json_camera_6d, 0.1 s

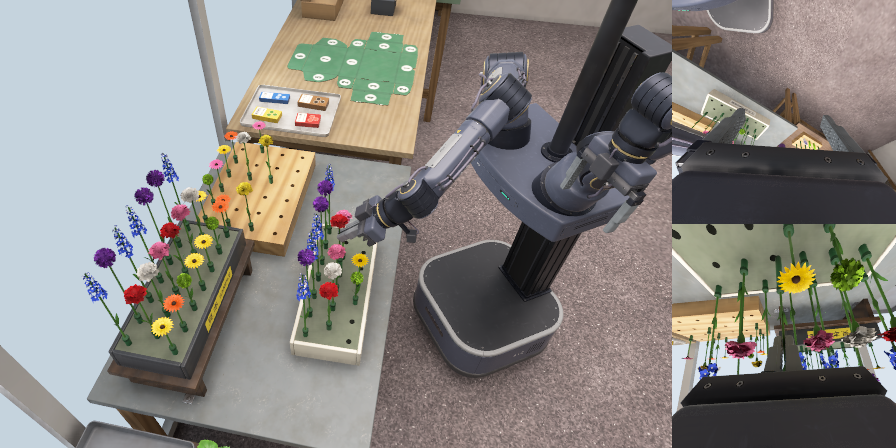R 18 27 1223, -72 37 58, -17 73 -67, 4. L 476 -38 942, -18 70 69, 37 70 -61, 110. Base. Camera 1914, 1 -66 -75
{"right": {"position": [0.018, 0.027, 1.223], "rotation": [0.670, 0.579, 0.465, -0.165, 0.727, -0.667], "gripper": 0.004}, "left": {"position": [0.476, -0.038, 0.942], "rotation": [0.910, -0.146, 0.387, 0.372, 0.700, -0.609], "gripper": 0.110}, "base": [0.000, 0.000, 0.000]}

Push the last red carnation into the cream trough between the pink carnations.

{"right": {"position": [0.018, 0.032, 1.229], "rotation": [0.669, 0.579, 0.465, -0.165, 0.726, -0.667], "gripper": 0.007}, "left": {"position": [0.476, -0.038, 0.942], "rotation": [0.910, -0.147, 0.387, 0.372, 0.700, -0.610], "gripper": 0.110}, "base": [0.000, 0.000, 0.000]}
